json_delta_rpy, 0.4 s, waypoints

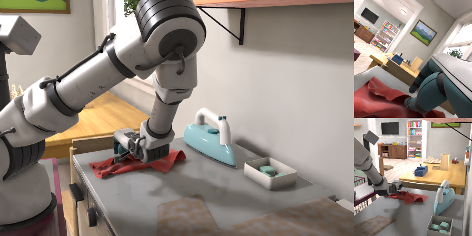R 552 144 886, -10 60 -79, -12 78 61, 4, tips 15 33 125, 16 60 126, 6 43 74, -10 40 66. Camera 358 -849 1288, 35 89 -27, 93 -37 1

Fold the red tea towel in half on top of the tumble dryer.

{"arm": {"position": {"x": 1.2, "y": -4.5, "z": -2.1}, "grip": 0.00, "thumb": {"thumb_x": 0.1, "thumb_y": 8.9, "thumb_z": 0.0}, "index": {"index_x": 1.3, "index_y": -9.3, "index_z": 0.2}, "middle": {"middle_x": -0.5, "middle_y": 0.2, "middle_z": -0.2}, "ring": {"ring_x": 0.2, "ring_y": 0.2, "ring_z": -1.1}}}
